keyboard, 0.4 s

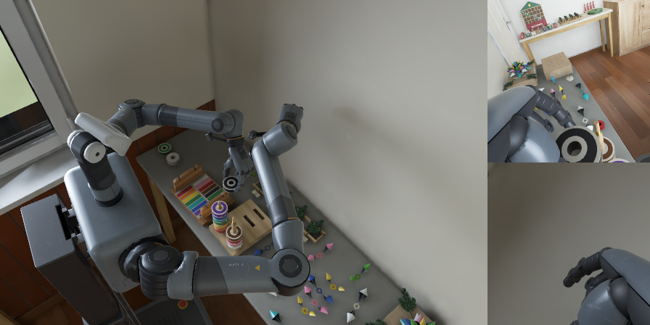R 136 962 919, 15 90 42, 27 -44 86, 48, tips 17 2 124, 27 90 125, 6 44 75, -13 40 66. L -44 1184 849, -27 93 -23, -65 0 76, 35, tips 17 -9 124, 26 -76 125, 6 -45 63, -14 -43 56. Camera 1479, 0 78 62, 100 1 0

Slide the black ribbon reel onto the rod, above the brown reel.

R> x1 L> d5 f4 s69 e16 x15
